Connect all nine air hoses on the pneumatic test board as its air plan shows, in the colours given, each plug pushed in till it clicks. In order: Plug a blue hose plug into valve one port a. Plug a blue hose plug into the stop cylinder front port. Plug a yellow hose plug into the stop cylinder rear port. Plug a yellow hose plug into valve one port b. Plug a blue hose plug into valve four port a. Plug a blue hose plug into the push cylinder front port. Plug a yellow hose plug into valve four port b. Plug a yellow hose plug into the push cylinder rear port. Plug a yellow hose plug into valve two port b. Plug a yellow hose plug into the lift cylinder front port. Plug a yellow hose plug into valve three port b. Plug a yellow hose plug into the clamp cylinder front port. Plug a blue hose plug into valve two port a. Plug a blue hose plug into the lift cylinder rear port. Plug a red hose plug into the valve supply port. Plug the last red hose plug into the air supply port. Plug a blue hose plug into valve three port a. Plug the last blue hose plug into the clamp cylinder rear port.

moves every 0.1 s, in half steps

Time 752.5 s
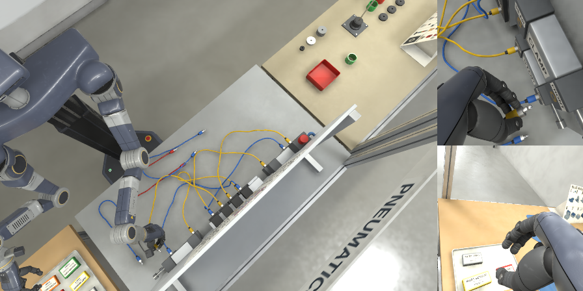C576 R328769184528594481507479403028t515525624i524568625m506568625r490540566l479539560e320788264 L434788212492580440435450442009t515466625i523443626m505442625r490457556l478459551e414760299

hold
hold
Lt504473489m500512494
hold
hold
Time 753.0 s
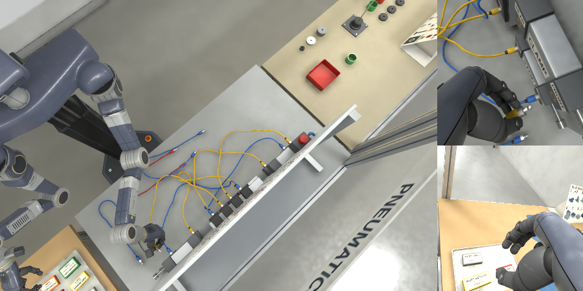C576 R328769184528594481507479403028t515525624i524568625m506568625r490540566l479539560e320788264 L434788212492580440435450442009t516466625i523443626m506442625r490457556l478459551e414760299

hold
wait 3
Lt503473489
hold
hold
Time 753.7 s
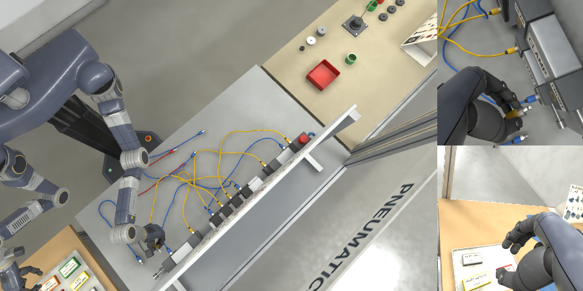C576 R328769184528594481507479403028t515525624i524568625m506568625r490540566l479539560e320788264 L434788212492580440435450442009t515466625i523443626m506442625r490457556l478459551e414760299

hold
hold
hold
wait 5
Lt502473489
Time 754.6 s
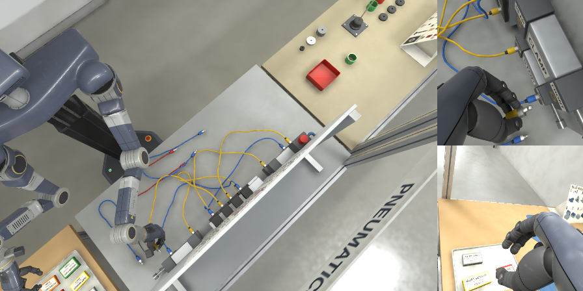C576 R328769184528594481507479403028t515525624i524568625m506568625r490540566l479539560e320788264 L434788212492580440435450442009t515466625i523443626m506442625r490457556l478459551e414760299

hold
hold
hold
hold
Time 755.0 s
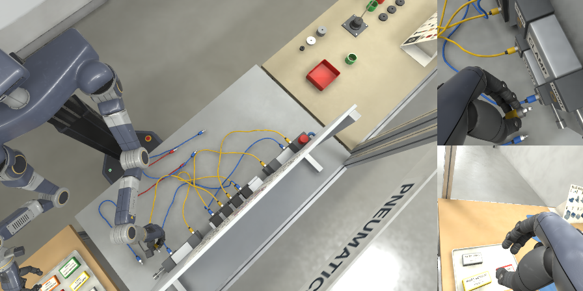C576 R328769184528594481507479403028t515525624i524568625m506568625r490540566l479539560e320788264 L434788212492580440435450442009t514466625i523443626m506441625r490457556l478459551e414760299

hold
hold
L512496496508506508500
L524496490516512514500
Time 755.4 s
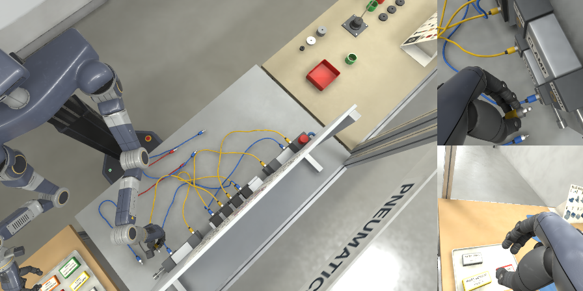C576 R328769185528594481507479403028t515525624i524568625m506568625r490540566l479539560e320788264 L435788211489581443435450442009t513466625i523443626m506441625r490457556l478459551e414758298

L528494484510508510500
L526496480
L520498482500500502500t505474489i498513495m499514493
L514498488
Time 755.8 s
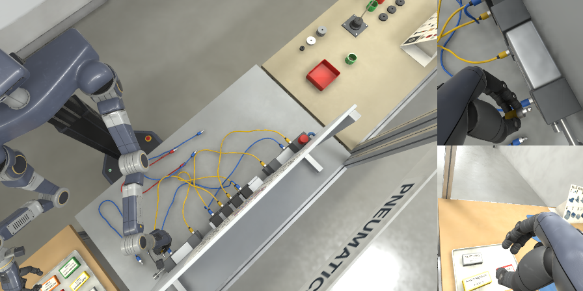C576 R328769184528594481507479403028t515525624i524568625m506568625r490540566l479539560e320788264 L440787207483583447436450442009t513466625i523443626m506441625r490457556l478459551e417749293

L510496492
L508496494
hold
L502498500
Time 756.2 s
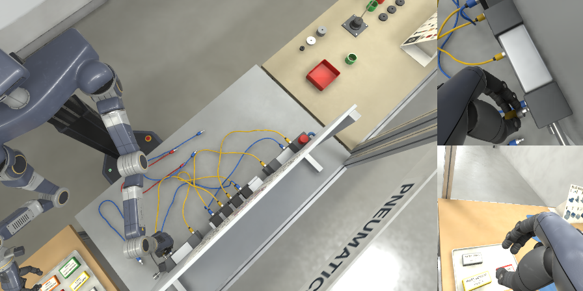C576 R328769185528594481507479403028t515525624i524568625m506568625r490540566l479539560e320788264 L442787205482583447436450442009t513466624i523443626m505441625r490457556l478459551e417746291

hold
Lt506474490
hold
hold
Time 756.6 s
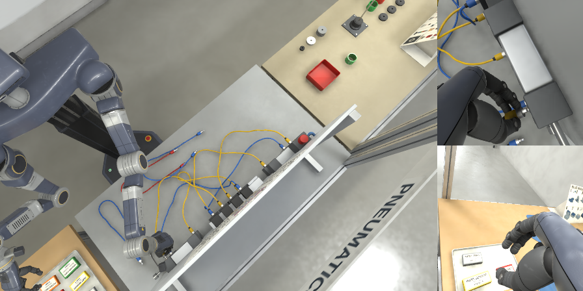C576 R328769185528594481507479403028t515525624i524568625m506568625r490540566l479539560e320788264 L442787205482583447436450442009t513466624i523443626m505441625r490457556l478459551e417746291

hold
L502496500
L502494500
L504490500
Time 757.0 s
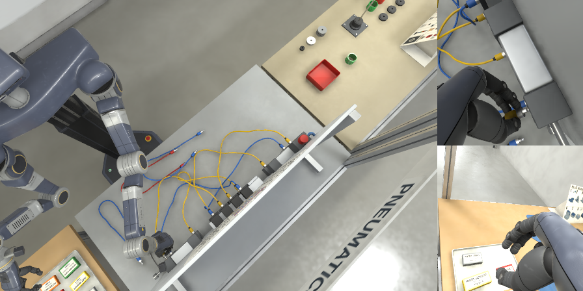C576 R328769185528594481507479403028t515525624i524568625m506568625r490540566l479539560e320788264 L442787205482583447436450442009t513466624i523443626m505441625r490457556l478459551e417745291

L504488500
L504488500
L506488498498500498500
L510488492
